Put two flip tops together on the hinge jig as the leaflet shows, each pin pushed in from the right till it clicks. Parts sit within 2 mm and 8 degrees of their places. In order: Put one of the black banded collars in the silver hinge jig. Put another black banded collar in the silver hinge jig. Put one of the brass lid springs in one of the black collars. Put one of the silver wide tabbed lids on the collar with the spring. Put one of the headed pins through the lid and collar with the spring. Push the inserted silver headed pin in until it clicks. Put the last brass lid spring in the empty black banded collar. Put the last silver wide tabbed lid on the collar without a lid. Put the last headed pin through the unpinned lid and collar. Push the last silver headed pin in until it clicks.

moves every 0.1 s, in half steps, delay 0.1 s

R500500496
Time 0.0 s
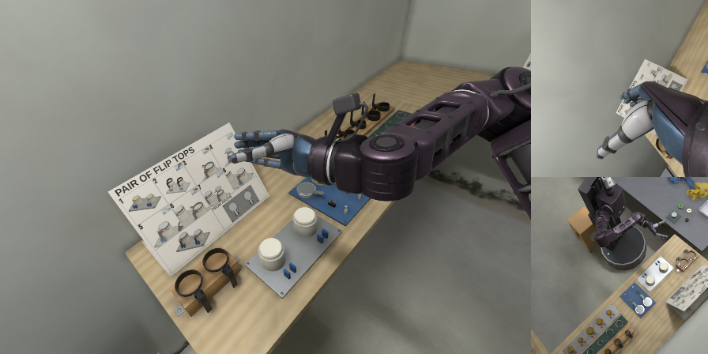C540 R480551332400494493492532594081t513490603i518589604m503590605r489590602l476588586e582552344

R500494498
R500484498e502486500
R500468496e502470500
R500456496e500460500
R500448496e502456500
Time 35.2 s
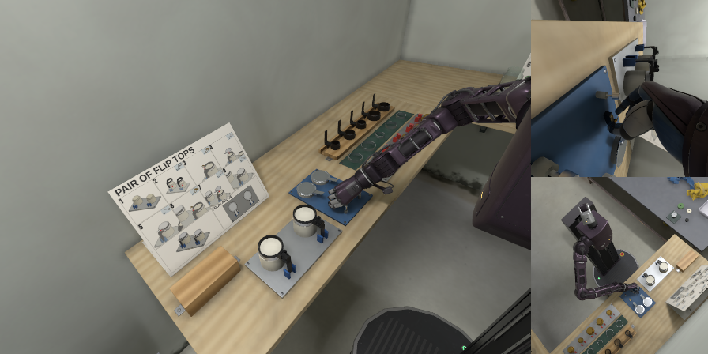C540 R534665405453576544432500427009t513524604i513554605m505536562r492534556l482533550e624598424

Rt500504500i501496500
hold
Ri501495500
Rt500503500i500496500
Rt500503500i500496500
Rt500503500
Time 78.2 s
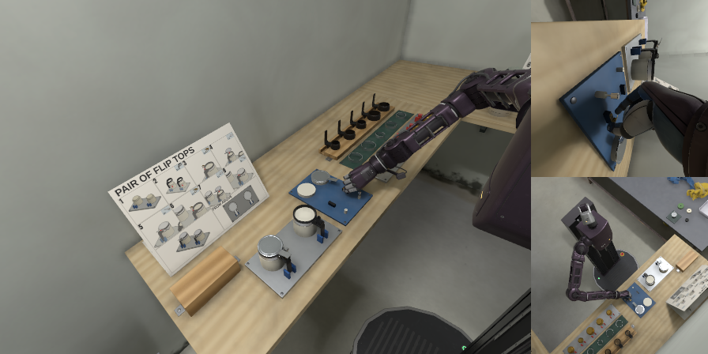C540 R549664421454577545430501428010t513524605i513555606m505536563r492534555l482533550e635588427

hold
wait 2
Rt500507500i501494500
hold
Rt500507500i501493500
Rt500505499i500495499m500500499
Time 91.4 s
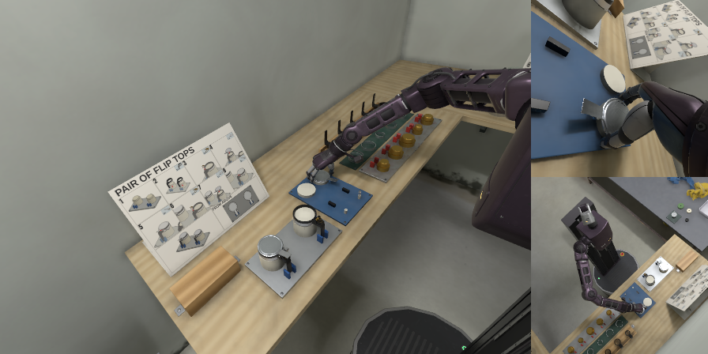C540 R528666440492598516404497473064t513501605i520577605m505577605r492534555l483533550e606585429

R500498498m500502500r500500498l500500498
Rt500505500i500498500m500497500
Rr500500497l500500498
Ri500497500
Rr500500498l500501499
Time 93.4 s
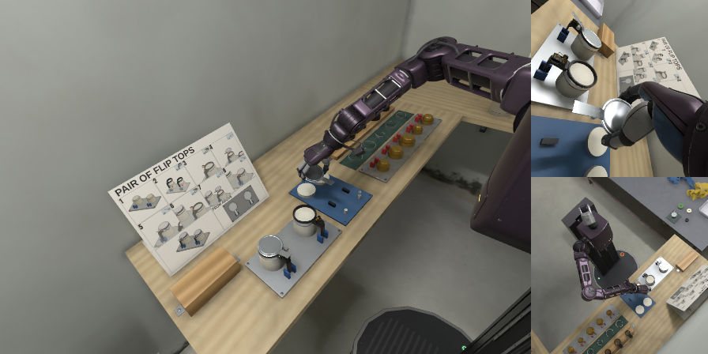C540 R516638406490599513405494470059t512504604i520577605m505573605r492535551l482534547e599568431

R463500397496498502500t501504501
R465502401496496502500
R474510425
R485522450
R493532476
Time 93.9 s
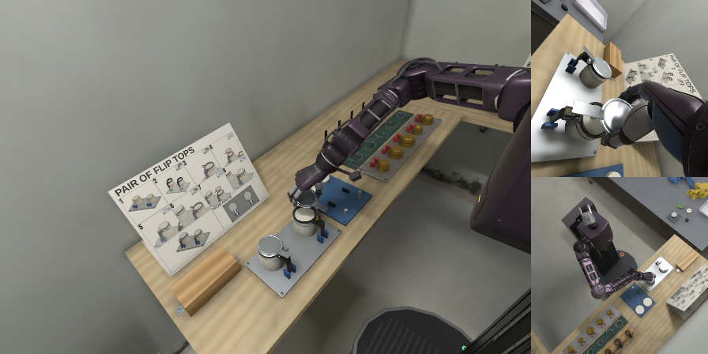C540 R509639386489599511405493469059t513504605i520577605m505573605r492535551l482534547e589575426

R498536490
R500528496
hold
R500502498
hold
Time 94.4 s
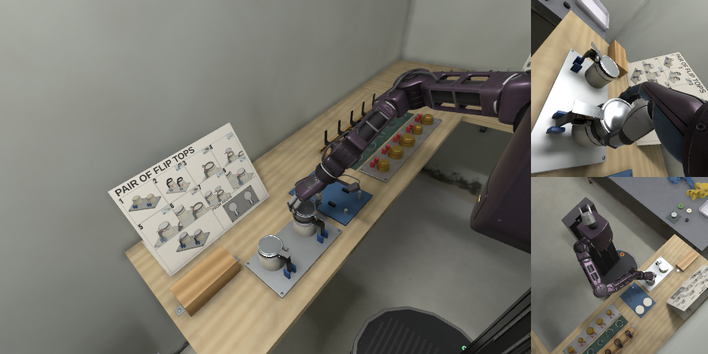C540 R508645384488599511405492469059t513504605i520577605m505573605r492535551l482534547e587581424

hold
hold
R500500498
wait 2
R498506498496498498500
R496512498494498498500
R496512496494498498500
R500510496
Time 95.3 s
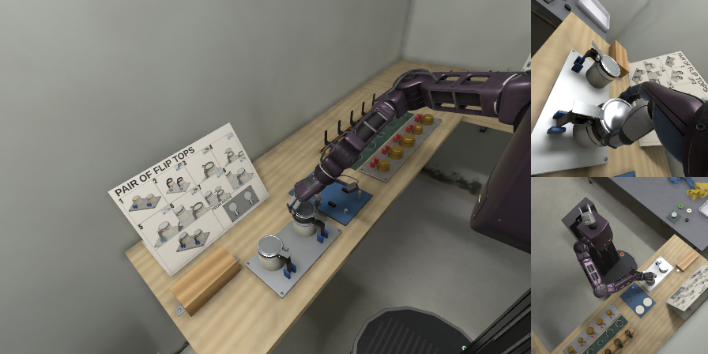C540 R508648384490599507406492468059t513504605i520577605m505573605r492535551l482534547e586581423

R502504498
R502500500
R504500500
R504500500
R502500500
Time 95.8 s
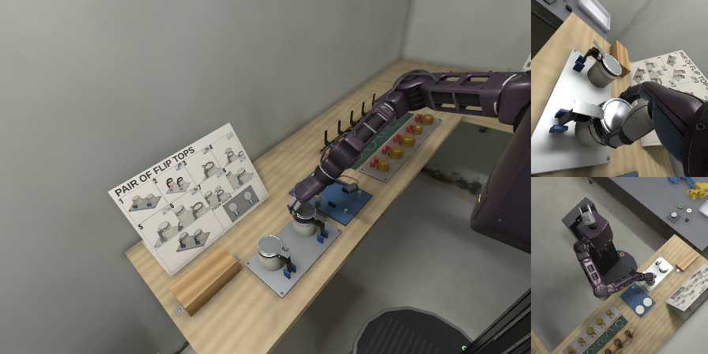C540 R509648384490599507406492468059t513504605i520577605m505573605r492535551l482534547e587582424

hold
R498502498
R498502496
hold
hold
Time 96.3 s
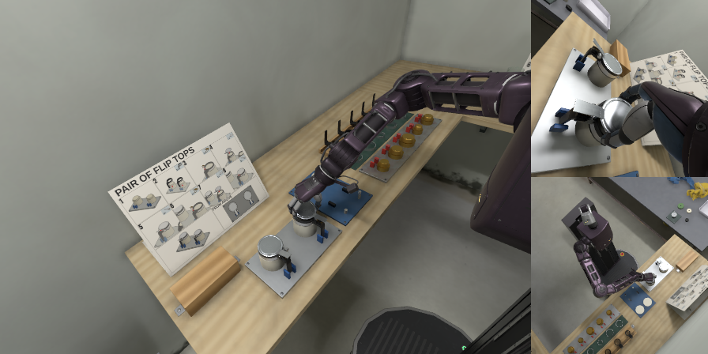C540 R509649385490599507406492468059t513504605i520577605m505573605r492535551l482534547e587582424

R500500496
hold
hold
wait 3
R498502498
hold
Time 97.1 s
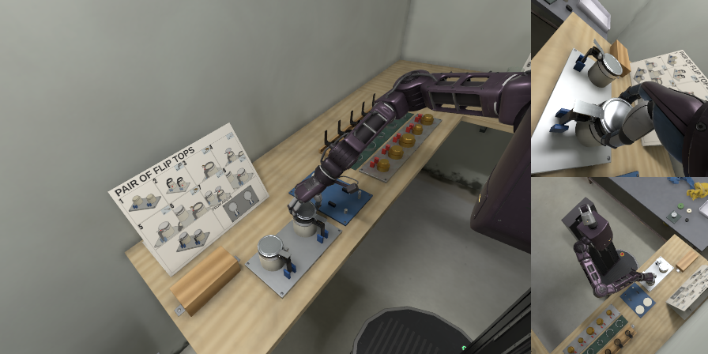C540 R508649384490599507406492468059t513504605i520577605m505573605r492535551l482534547e587582424

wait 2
Rt501502500i500498500
Rt499500500i500499500
Rt500498500i500502500m500502500
Rt500496500i500505500m500505500
Rt500491499i500507500m500512500r500500501l500500501
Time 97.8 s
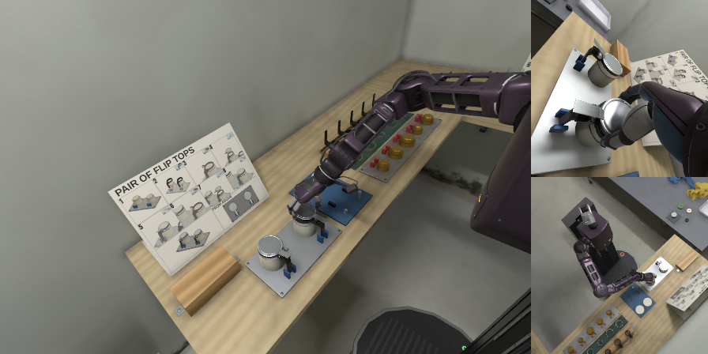C540 R508649384490599507406493468064t513501605i520579605m505575605r492535551l482534547e587582423

Rt500490499i500507500r500499502l500499502
Rt500495500i500504500r500499503
Rl500499502
R500490496m500501500r500500502
R500474496l500500501
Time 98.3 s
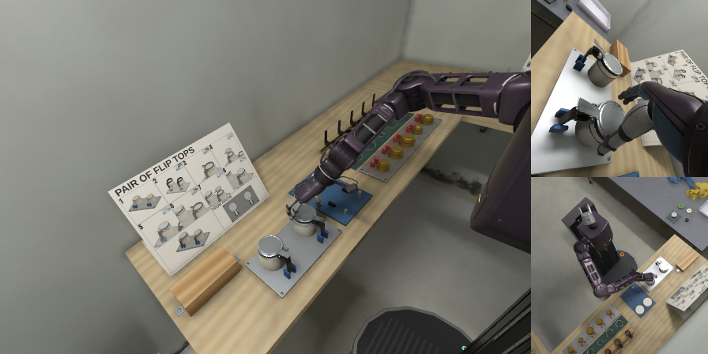C540 R508648384490599507406492468080t513493604i520586605m505585605r492534554l482533549e587582424

R500462498
R500458498
R500466496
R500480496
R500492498
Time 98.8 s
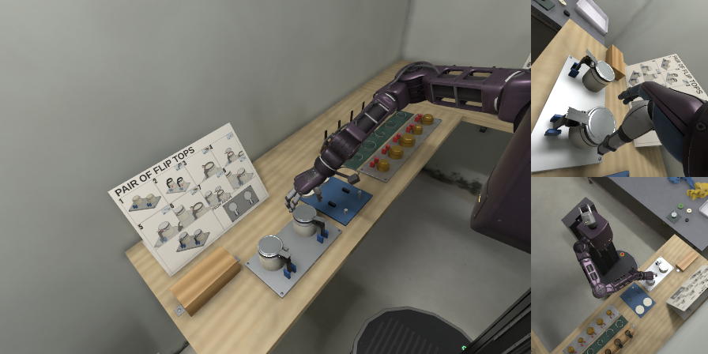C540 R508640384490599507406492468080t513493604i520586605m505585605r492534555l482533550e587576425

hold
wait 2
Ri499500500m500499500
Rt500499500i498501500m499488499
Rt500498499i495502499m499464487
Rt500497499i494502499m500455467
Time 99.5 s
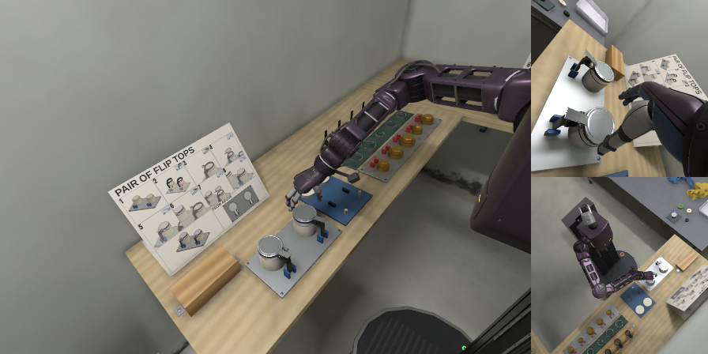C540 R508640384490599507406492468074t513492604i518588605m504569603r492534555l482533550e587576425

Ri495501499m501468461
Rm501487472
hold
Rt500499500m500499496
Ri500503499
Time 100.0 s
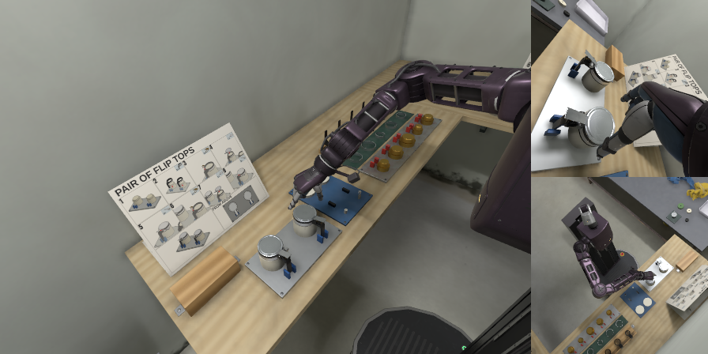C540 R508640384490599507406492468059t513490603i513586605m505536563r492534555l482533550e587576425

hold
R502500498t500503501i500497501
R516500504508496504500t500511501i500488501
R534500513516492506500t500511501
R553500523522488509500t500512500i500490499
R565502530526486511500t500511500i500491500
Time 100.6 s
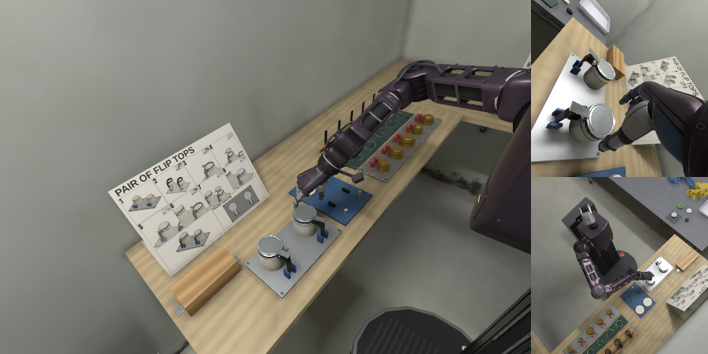C540 R513640387486598514407492463043t513500605i513576606m505536562r492534555l482533550e594577428

R569504532528484511500t500512500i500488500e569498520
R569504530530484511500t500512500i500488500
R569504530530484511500t500510500i500488500
R571504532530482511500t500509500i500494500
R569506532530482511500t500505500
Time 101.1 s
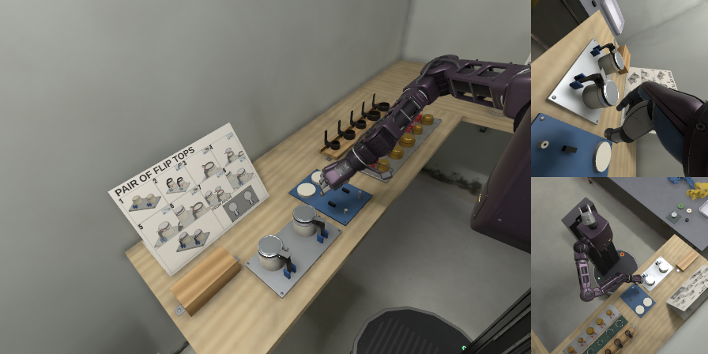C540 R531640397472589535415494448018t513517605i513559606m505536562r492534555l482533550e614578432

R567510532530484511500t500503499i500493499m500500499
R565518530528486511500t500502500i500498500m500501500
R563526528524486509500t500503499i500497499
R559538530516490506500t500501500i500501500m500500501
R557550530t500501500
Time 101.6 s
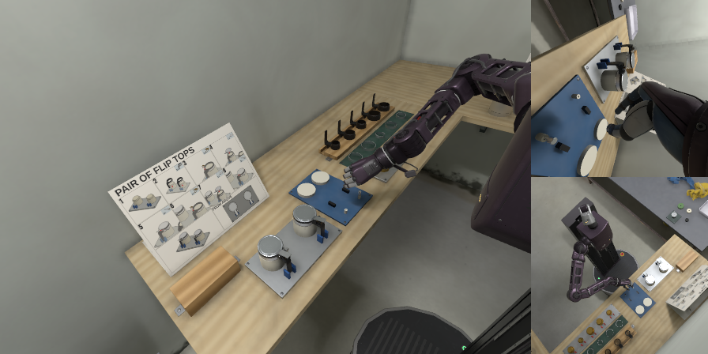C540 R548645406457575551423500436011t513522604i513554605m505537562r492534555l482533550e635580430

R547554525
R537550519e530514487
R522534511e516510492
R508514504e506502498
hold
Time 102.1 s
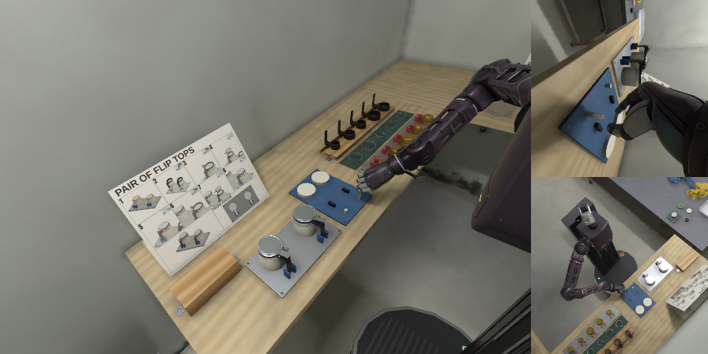C540 R558656411457574551424500435011t513523604i513555605m505536563r492534555l482533550e643583427

R498500498
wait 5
R498498498
hold
hold
R498512500
R498526500
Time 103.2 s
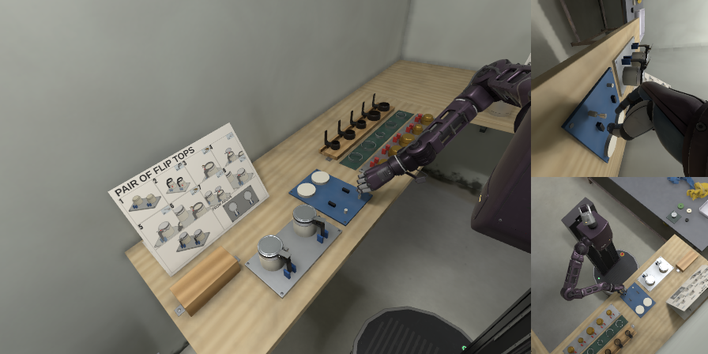C540 R557656412457574551424500435011t513523604i513555605m505536563r492534555l482533550e642584427

R500526500
R500518498
R500510498
R498504498
hold
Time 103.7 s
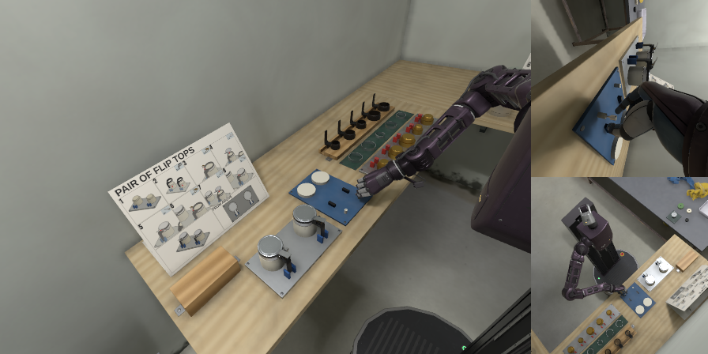C540 R557661412457574551424500435011t513523604i513555605m505536563r492534555l482533550e642587426

hold
R500500498
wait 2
Rt500504500i500496500
hold
Rt500504500i500495500
Rt499504500i500495500
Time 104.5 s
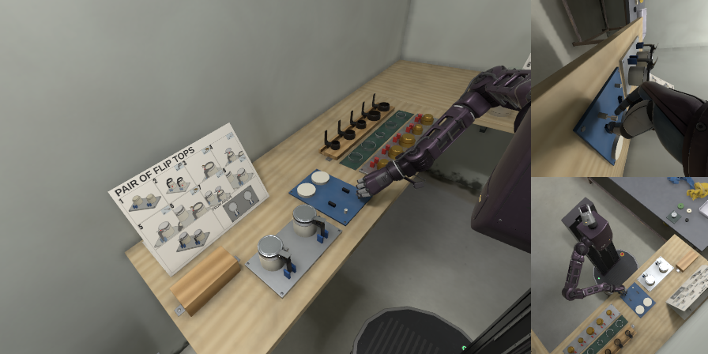C540 R557661412457574551424500435006t513526604i513552605m505536563r492534555l482533550e641587426

Rt499504500i500495500
Rt500504500i501495500
hold
Rt501504499i501495498m500500499
Rt501506498i501494497m500500497r500500498l501501498
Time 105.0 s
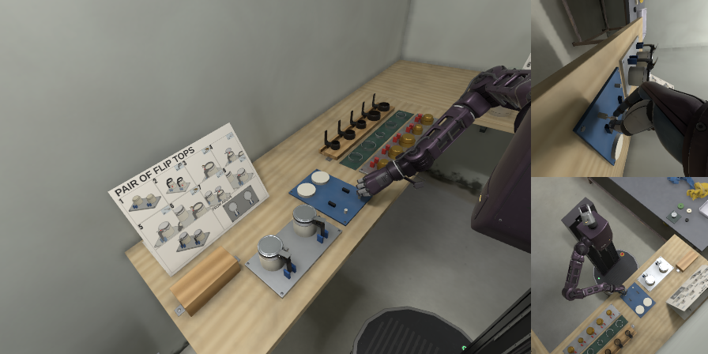C540 R557661412457574551424500435000t513529605i514547606m505536563r492534555l482533550e642587426

Rt501508498i501493498
Ri501493498m500500497r500500497
Rm500500497l500500498
Rr500500498
hold
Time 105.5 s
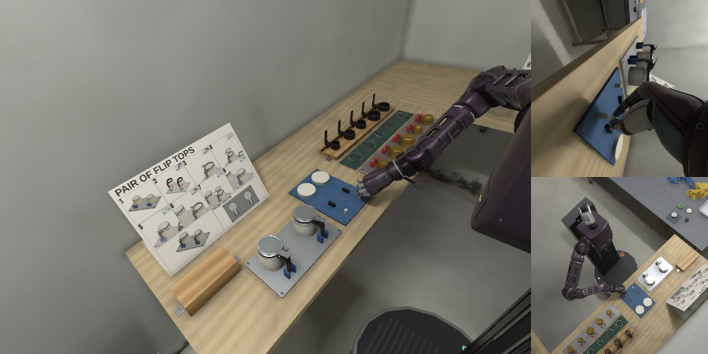C540 R557661412457574551424500435000t513530605i514547606m505537558r492534552l482534547e642587426

Rm500500498r499501498l500501498
R500498500
R500486500
R498472498
R498464498496504502500
R496460498488508502500
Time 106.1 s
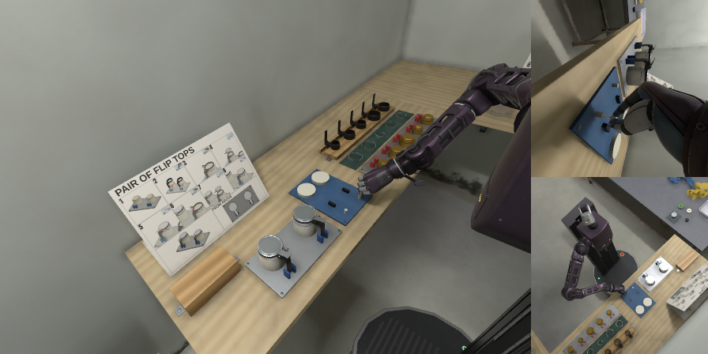C540 R557658412457574551423500436000t513530605i514547606m505537556r491535550l482535545e643584427

R492450496470518507500
R488442492454528509500
R482444489446534512500
R476452485446534512500
R471466481446534512500
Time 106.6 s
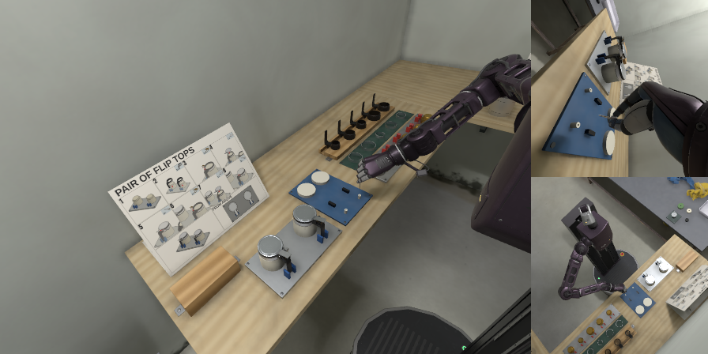C540 R555645409460586532412475459000t513530605i514547606m505537556r491535550l482535545e647581427

R467480479444534512500
R465490477444534514500
R463496477446534514500e486538492
R461502471444534512500
R457506469444534512500
